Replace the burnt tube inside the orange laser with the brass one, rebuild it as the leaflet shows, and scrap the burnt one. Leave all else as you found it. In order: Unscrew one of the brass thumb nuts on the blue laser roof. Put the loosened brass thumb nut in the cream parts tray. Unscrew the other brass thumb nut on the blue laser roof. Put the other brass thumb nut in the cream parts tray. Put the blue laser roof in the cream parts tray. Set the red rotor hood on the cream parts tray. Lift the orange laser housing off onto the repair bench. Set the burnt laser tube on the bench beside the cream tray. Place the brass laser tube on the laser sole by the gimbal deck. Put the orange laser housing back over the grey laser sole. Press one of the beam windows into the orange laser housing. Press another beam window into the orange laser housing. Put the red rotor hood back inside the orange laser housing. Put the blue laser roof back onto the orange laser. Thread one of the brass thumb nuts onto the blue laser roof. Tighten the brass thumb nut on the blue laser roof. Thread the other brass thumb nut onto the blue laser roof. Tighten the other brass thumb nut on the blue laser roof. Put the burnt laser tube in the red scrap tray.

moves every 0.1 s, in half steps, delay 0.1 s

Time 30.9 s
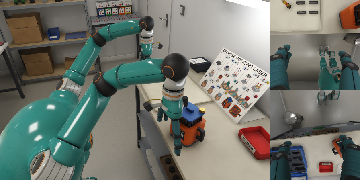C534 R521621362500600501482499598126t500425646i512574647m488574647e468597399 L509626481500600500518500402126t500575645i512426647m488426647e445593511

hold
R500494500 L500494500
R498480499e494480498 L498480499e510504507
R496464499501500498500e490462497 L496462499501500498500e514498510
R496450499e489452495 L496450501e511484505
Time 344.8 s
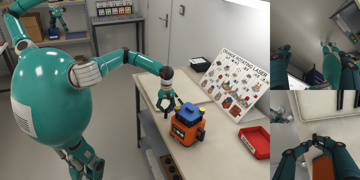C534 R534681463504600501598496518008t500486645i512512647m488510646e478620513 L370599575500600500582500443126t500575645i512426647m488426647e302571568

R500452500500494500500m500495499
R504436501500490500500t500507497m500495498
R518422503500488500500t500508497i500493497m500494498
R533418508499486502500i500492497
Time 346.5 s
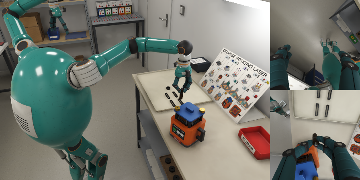C534 R555651468504600502592496539008t500486645i512512647m488510647e490602506 L370599575500600500582500443126t500575645i512426647m488426647e302571568

B508485499
B511479499
B513475499
B514471498
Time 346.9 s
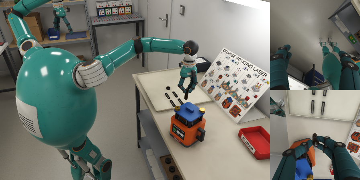C534 R563651467504600502592496539008t500486645i512512647m488510647e497602505 L379599574500600500582500443126t500575645i512426647m488426647e309571567

B516468498
B517466498
B518465498
B519463497
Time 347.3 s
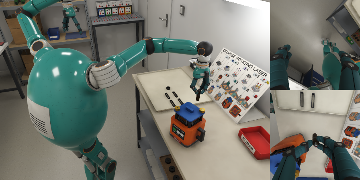C534 R578651463504600502592496538008t500486645i512512647m488510647e512602502 L395599571500600500581500442126t500575645i512426647m488426647e325571565

B519463497
B518464498
B517465498
B517468498
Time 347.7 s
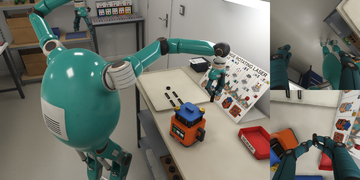C534 R596652460504600502592496538008t500486645i512512647m488510647e530602499 L414599569500600500581500441126t500575645i512426647m488426647e343571563

B515471498
B513474498
B511478499
B509483499
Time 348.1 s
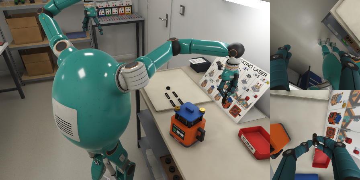C534 R610652456504600502593496537008t500486645i512512647m488510647e545602496 L428599567500600500581500441126t500575645i512426647m488426647e358571561

B506488499
B503494499
hold
hold
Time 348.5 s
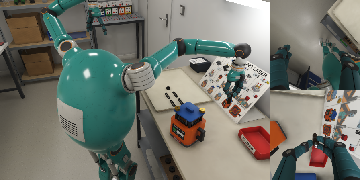C534 R615652455504600502593496537008t500486645i512512647m488510647e551602495 L433599566500600500581500441126t500575645i512426647m488426647e364571561

hold
hold
hold
R506502487
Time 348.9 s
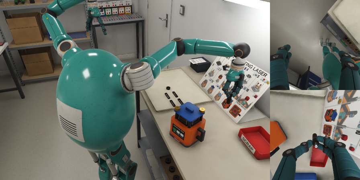C534 R614651455504600502593496537008t500486645i512512647m488510647e551602495 L432599566500600500581500441126t500575645i512426647m488426647e364571561

R512504472
R522510454
R530514440
R538516426
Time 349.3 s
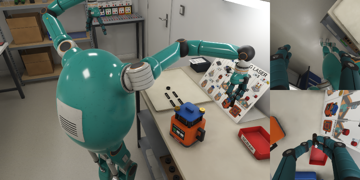C534 R618653448504600502593496537008t500486645i512512647m488510647e555603492 L432599566500600500581500441126t500575645i512426647m488426647e364571561

R542516419
R544518413
R542518412
R542518414
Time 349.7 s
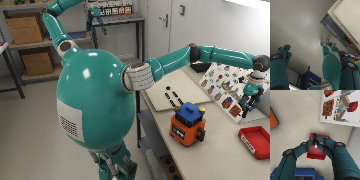C534 R627657431503600502593496537008t500486645i512512647m488510647e566604479 L433599566500600500581500441126t500575645i512426647m488426647e364571561

R541518416
R538516426
R532512439
R520508458
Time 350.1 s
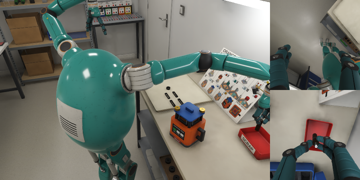C534 R635661414503600502593496537008t500486645i512512647m488510647e575606462 L433599566500600500581500441126t500575645i512426647m488426647e364571561

R512504472
R506500487
R503500497
hold
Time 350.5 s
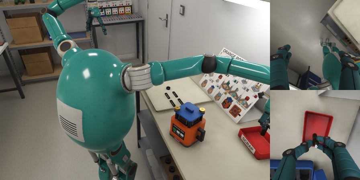C534 R637662408504600502593496537008t500486645i512512647m488510647e578607454 L433599566500600500581500441126t500575645i512426647m488426647e364571561

hold
R496510505
R495524511
R495542511
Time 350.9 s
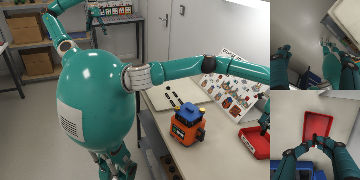C534 R637663409504600502593496537008t500486645i512512647m488510647e578607455 L433599566500600500581500441126t500575645i512426647m488426647e364571561

R497554510
R499552504
R499544502
R500534500
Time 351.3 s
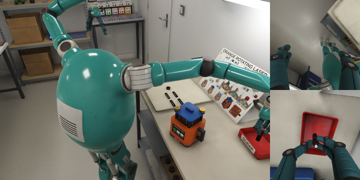C534 R637674411504600502593496537008t500486645i512512647m488510647e577613457 L433599566500600500581500441126t500575645i512426647m488426647e364571561

R500526500
R500520500
R500516500
R500510500
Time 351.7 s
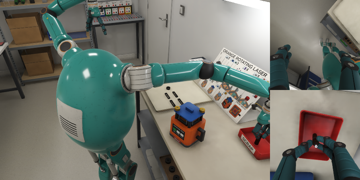C534 R637680411504600502593496537008t500486645i512512647m488510647e577616457 L433599566500600500581500441126t500575645i512426647m488426647e364571561

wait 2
Rt500504498i500496499m500498499
Rt500501500i500499500m500499500
Rt500498500i500502500m500502500
Rt500497500i500503500m500503500
Rt500496500i500504500m500504500
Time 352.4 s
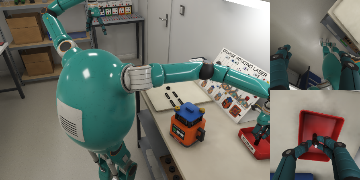C534 R637680410504600502593496537011t500484646i512513647m488511647e577617456 L432599566500600500581500441126t500575645i512426647m488426647e364571561

Rt500492500i500509500m500511500
Rm500509500
Rt500496500i500506500
hold
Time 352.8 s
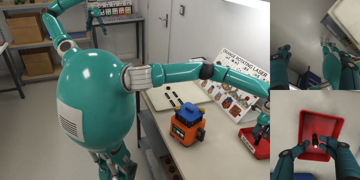C534 R637681411504600502593496537026t500477646i512521647m488520647e577617456 L433599566500600500581500441126t500575645i512426647m488426647e364571561

hold
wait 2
R500486500
R498468501
R492454500
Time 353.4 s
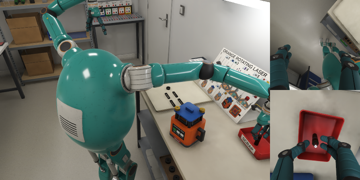C534 R637680411504600502593496537028t500477646i512522647m488522647e577616457 L433599566500600500581500441126t500575645i512426647m488426647e364571561

R483446501
R463440504499500502500
R442436506499500504500
R429432507498500506500
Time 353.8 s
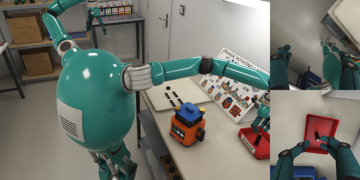C534 R633668411504600502593496537028t500477646i512522647m488522647e576610461 L433599566500600500581500441126t500575645i512426647m488426647e364571561

R429432509
R435438508499500504500
R444448507499500504500
R460462503499500504500
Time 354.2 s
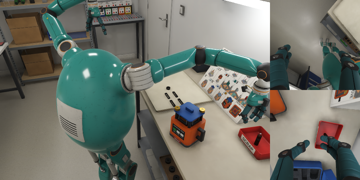C534 R618654413502600501593498537028t500477646i512522647m488522647e571603470 L432599566500600500581500441126t500575645i512426647m488426647e364570561

R475476501
R489490501
hold
R500500500
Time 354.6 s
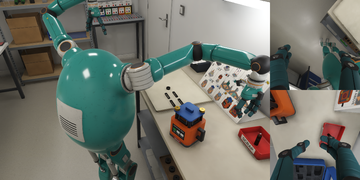C534 R612648413501600500593499537028t500477646i512522647m488522647e569600473 L432599566500600500581500441126t500575645i512426647m488426647e364571561

hold
hold
hold
hold
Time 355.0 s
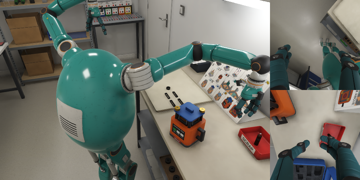C534 R612648413500600500593500537028t500477646i512522647m488522647e569600473 L433599566500600500581500441126t500575645i512426647m488426647e364571561

hold
hold
hold
hold
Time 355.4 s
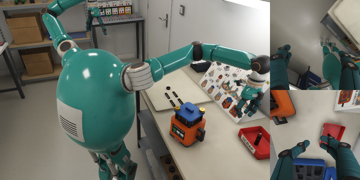C534 R612648413500600500593500537028t500477646i512522647m488522647e569600473 L433599566500600500581500441126t500575645i512426647m488426647e364571561

done
